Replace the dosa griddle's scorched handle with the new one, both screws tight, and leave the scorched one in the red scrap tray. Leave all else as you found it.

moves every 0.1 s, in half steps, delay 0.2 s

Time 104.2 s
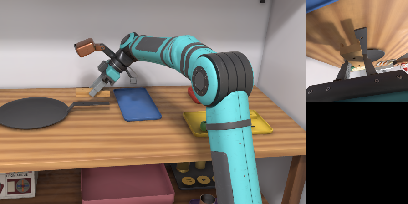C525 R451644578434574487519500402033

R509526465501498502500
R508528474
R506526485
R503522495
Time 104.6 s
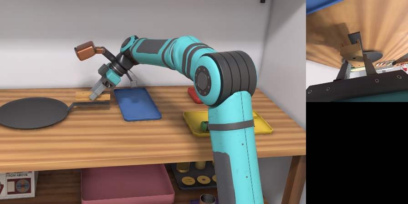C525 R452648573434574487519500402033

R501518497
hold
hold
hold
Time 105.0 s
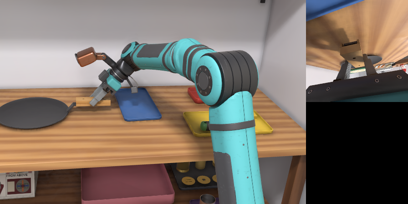C525 R452651572434574487520500402033

R501498497500500500519
hold
hold
hold
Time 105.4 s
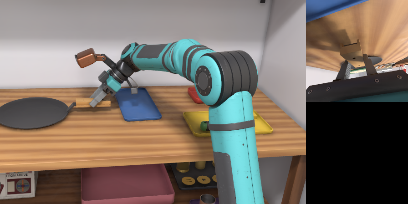C525 R452652572434574487520500402052

R502494499
R502482499
R508466499
R535448509501502496500
R566438522501504489500
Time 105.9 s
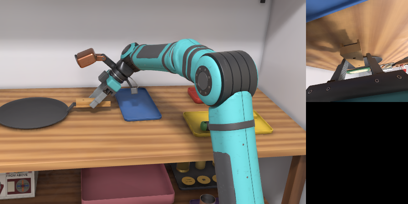C525 R452651573434574487520500402052

R603446537501504483500
R627460546501506478500
R642476551501506477500
R649488555500506475500
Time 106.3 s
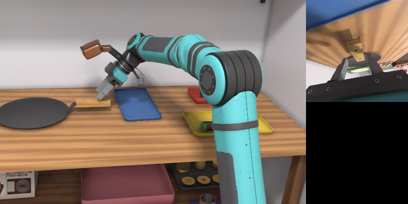C525 R463642576438578488518499402052

R652496556502506474500
R654500556502506474500
R654500556502506474500
R654502556502506474500
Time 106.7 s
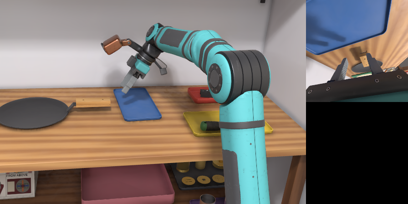C525 R486641586449586490514498401052

R654502556502506474500
R656502555502506476500
R656500555502506476500
R654500556502506476500
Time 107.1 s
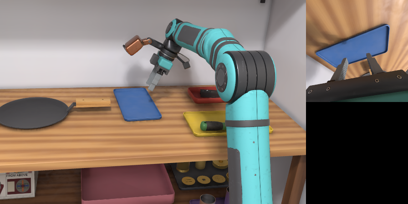C525 R511641595461592493511497401052

R654500556502506474500
R654500556502508474500
R654498556504508475500
R654500556504508475497
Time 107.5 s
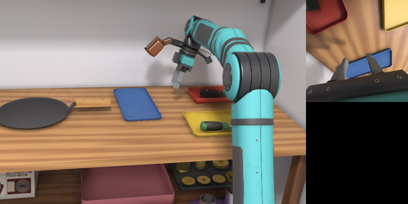C525 R539641605475597495506496400052

R654502556504506475500
R654506556504506475484
R644520553504506475500
R632530548505506477493
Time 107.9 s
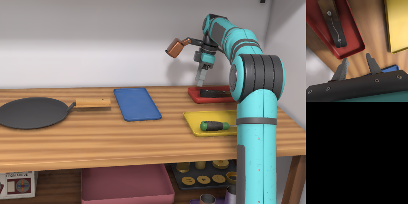C525 R560642613486599497502498400040

R601534538504504482500
R572528526502504487500
R541518514501502491500
hold
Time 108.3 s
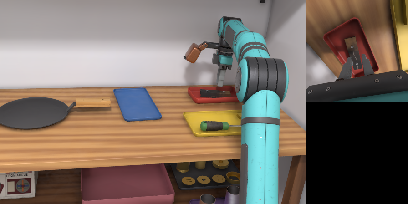C525 R581647621497600500499500400026

hold
hold
hold
hold
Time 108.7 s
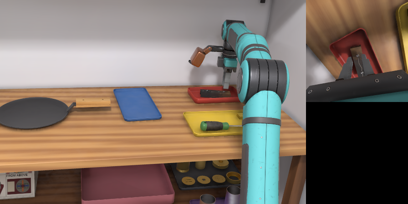C525 R584648622500600500498500400026

hold
hold
R497498499
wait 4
R498508494500500500495
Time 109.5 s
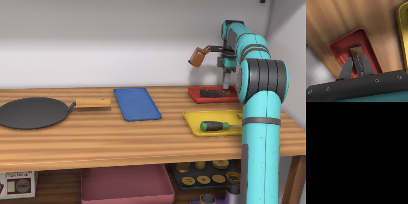C525 R583649622500600500498500400026

R496520495
R496528495
R497530497
R499520496
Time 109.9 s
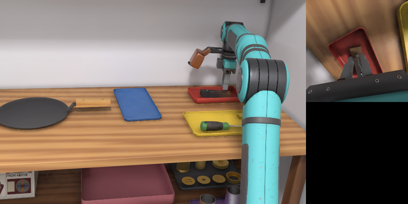C525 R583651622500600500498500400021

hold
hold
hold
R499498498500500500479
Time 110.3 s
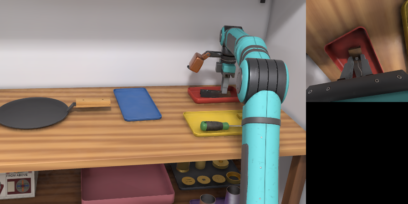C525 R583654622500600500498500400021

hold
hold
hold
hold
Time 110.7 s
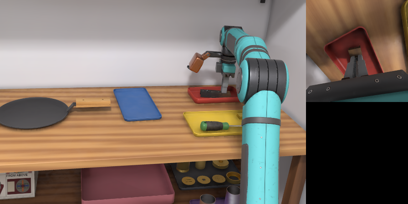C525 R583654622500600500498500400008

R501488497
R501476497
R501466497
R499464498
R500472500
hold
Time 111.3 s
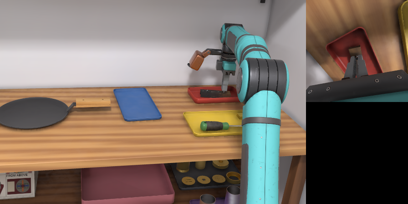C525 R583650622500600500498500400008

hold
hold
R489490493
R473480488
R444466477500498500500
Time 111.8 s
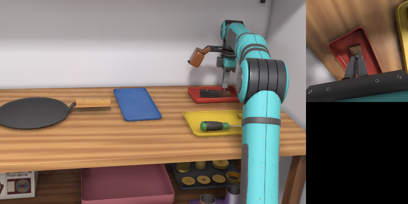C525 R583648622500600500498500400008

R418454469500496500500
R393448458500494500500
R376448451500494500500
R366456448500494500500
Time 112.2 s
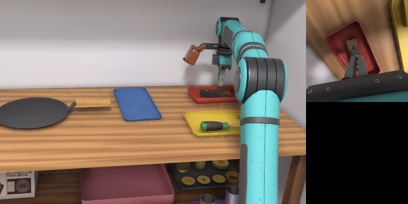C525 R574643618500600500499500400008

R362466447500494500500
R359478446501494502500
R357488445501494502500
R357492445501494502500
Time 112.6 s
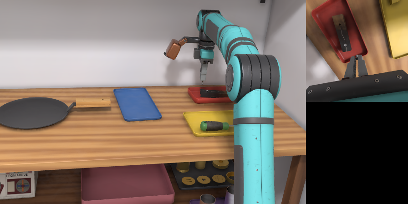C525 R549637609500600500503500400008

R357494445500492500500
R359496444
R359496444501494502500
R358496442501494502500
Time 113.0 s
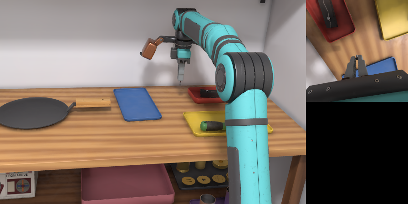C525 R529636602501600500507500400008

R358498442499494503500
R357498445499494503500
R357498445499494503500
R359496444500494500500
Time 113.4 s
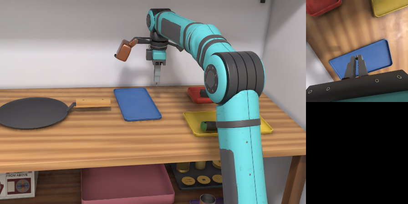C525 R506636593500600500510500400008

R359496444500494500500
R359496444500494500500
R359498444501492502500
R359496444
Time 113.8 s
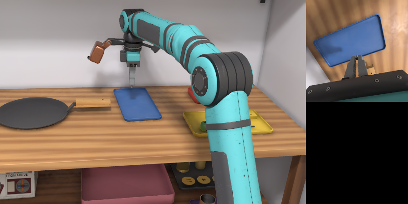C525 R480636584501600500513500401008

R359498444501494502500
R364504449499494503500
R378512452498494501500
R412520464
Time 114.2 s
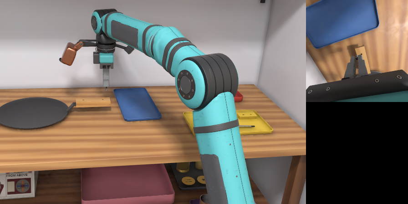C525 R459636576500600500516500401008

R450526477
R479520488
R494510496501500502500
hold
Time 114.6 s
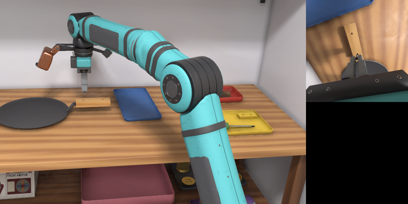C525 R445640571501600500519500402008

hold
hold
hold
hold
R504496499
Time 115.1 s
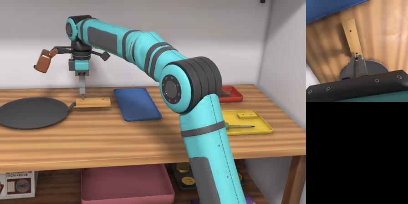C525 R445641571500600500519500402008

R506496498
hold
hold
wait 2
R501504497
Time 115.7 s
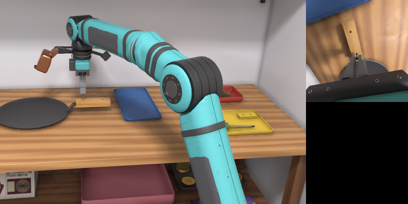C525 R445641571500600500519500402008

R499512498
R499516498
R500516500
hold
R502504499
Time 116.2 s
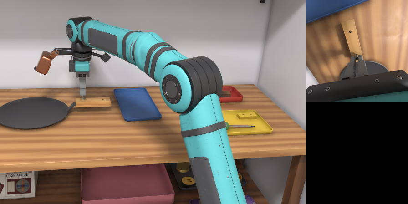C525 R445643571500600500519500402008

hold
hold
hold
R501502497
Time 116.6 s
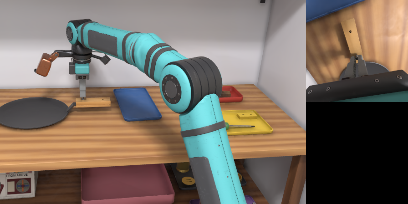C525 R445645571500600500519500402008

R501506497
R501510497
R501510497
R501506497
R501502497500500500514
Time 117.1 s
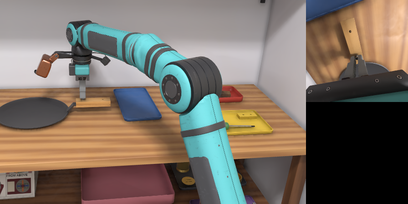C525 R445646571500600500519500402008

hold
hold
hold
hold
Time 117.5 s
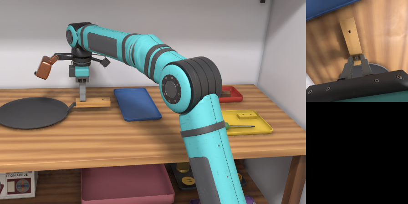C525 R445647571500600500519500402022

hold
R502482499
R506470500
R534462512
R567464524500502500500
R602474540500504500500
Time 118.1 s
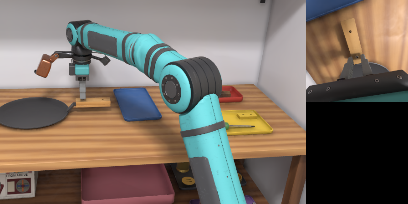C525 R446644571500600500519500402022

R622486550500506500500
R635494556500508500500
R639496556502508499500
R639496556502508499500
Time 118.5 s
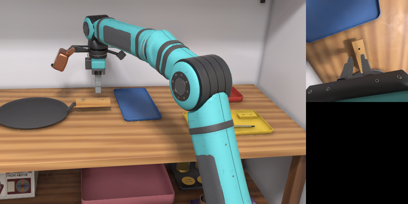C525 R463641579500600499516499401022

R639498556502506499500
R639500556500506500500
R641498556500506500500
R641496556500506500500
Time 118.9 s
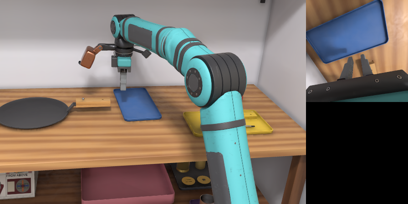C525 R486641588500600500512500401022

R641496556501508497500
R640498558501508497500
R640498558
R640498558500506500500
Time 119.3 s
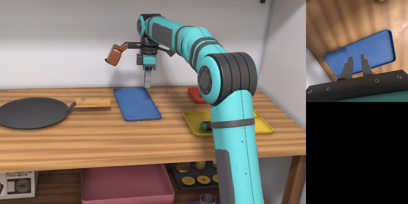C525 R508641598500600500508500400022

R641498556500506500500
R641498556500508500500
R641498556502508499500
R641502556501508497500
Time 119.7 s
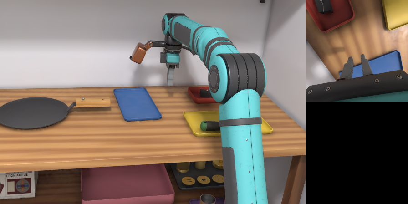C525 R531641608499600500505500400022

R639508556501506497503
R630518553499506498500
R617528547500506500500
R591530537
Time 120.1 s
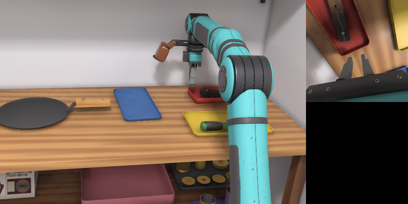C525 R553643617500600500501500400025

R565524524
R536514513
hold
hold
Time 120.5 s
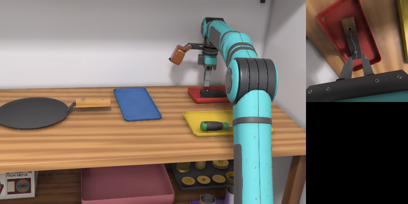C525 R565648622500600500499500400025

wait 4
R499498498
hold
hold
R499510496500502500497
R498522494500502500496
